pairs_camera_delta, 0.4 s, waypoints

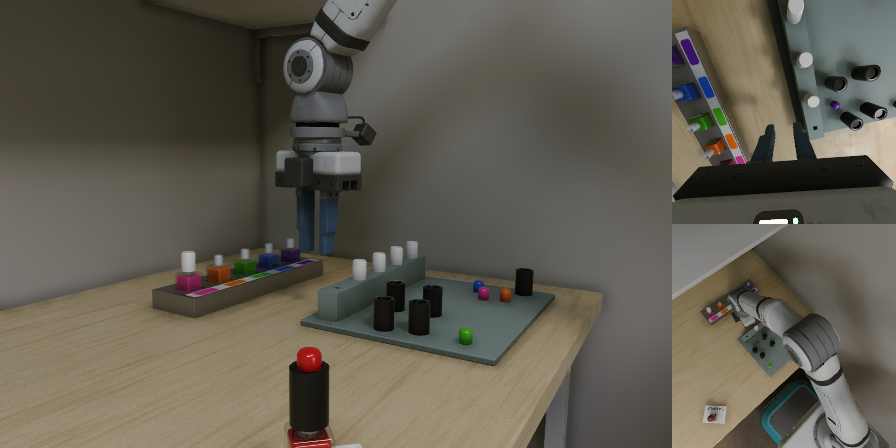R -25 26 757, -1 99 14, 75 10 -65, 25. Camera 225, 1 -99 -14

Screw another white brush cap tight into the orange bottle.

position x=+55 y=+3 z=-2 rotation rx=-0.1 ry=-11.9 rz=-1.8
